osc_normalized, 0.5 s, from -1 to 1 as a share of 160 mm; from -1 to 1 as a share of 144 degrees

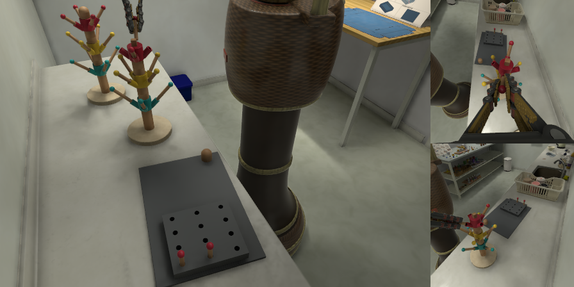R 497 11 369, -2 66 -75, 97 21 16, 12. Base. Camera 385 1003 697, -11 -75 -65, -99 15 -1

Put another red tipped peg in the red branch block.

[0.017, 0.045, -0.101, 0.010, -0.116, 0.124, 1.00, 0.000, 0.000, 0.000]
